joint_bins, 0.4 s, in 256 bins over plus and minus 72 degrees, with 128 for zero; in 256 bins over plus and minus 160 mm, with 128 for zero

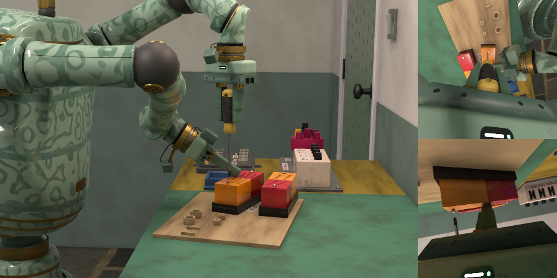R joints 103 1 -118 110 57 -98 148, 505 58 88, 81 15 -56, -18 98 0, 0. L joints 132 4 -118 80 153 -88 146, 502 -6 224, 1 -1 -100, -84 54 -1, 30. Torso joints 280. Base. Camera 691 -1354 414, -17 97 -17, 99 17 0

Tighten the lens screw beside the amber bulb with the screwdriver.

128 128 128 128 128 128 128 0 130 127 125 128 130 130 138 48 128 128 128 128
